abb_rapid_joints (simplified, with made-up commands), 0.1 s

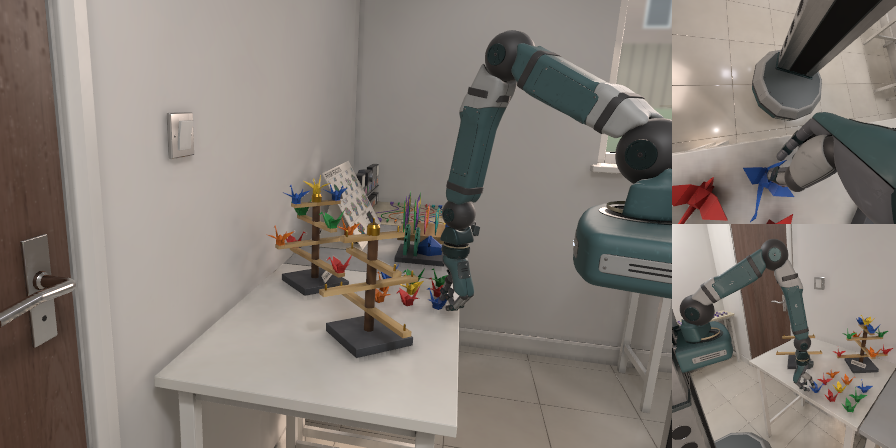R joints 24 54 116 9 -170, 439 -187 28, 50 -33 -80, -67 44 -60, 6, tips 15 32 125, 16 61 125, 6 44 74. Torso joints 715. Base. Camera 108 1005 506, 47 -85 -23, -87 -49 3
MoveAbsJ [23.5,54.3,116.4,9.5,-170.0], v10, fine, tool0;
g_MoveTo 6.0;
Set_thumb [15.3,31.7,124.7];
Set_index [15.7,61.5,125.5];
Set_middle [6.4,43.8,74.0];
Set_torso [715.4];
Set_base [0.0,0.0,0.0];

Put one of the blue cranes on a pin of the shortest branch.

MoveAbsJ [23.6,54.2,116.4,9.3,-170.1], v10, fine, tool0;
g_MoveTo 6.3;
Set_thumb [15.4,31.5,124.7];
Set_index [15.4,62.1,126.0];
Set_middle [6.4,43.7,74.0];
